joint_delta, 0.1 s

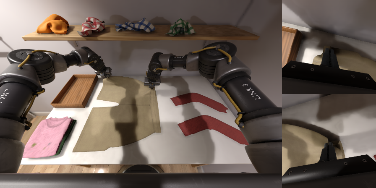R joints 97 6 -115 75 -60 -11 -20, 674 -76 843, 42 1 -91, 1 -100 -1, 2. L joints 95 23 -115 59 -47 -5 -50, 784 282 867, 54 0 -84, 0 -100 0, 4. Torso joints 665. Base. Head 0 48. Camera 129 0 1359, 67 0 -74, 0 -100 0

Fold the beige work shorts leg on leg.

R511508509535484493523498 L521531510573478474525496 B500500500 E501500
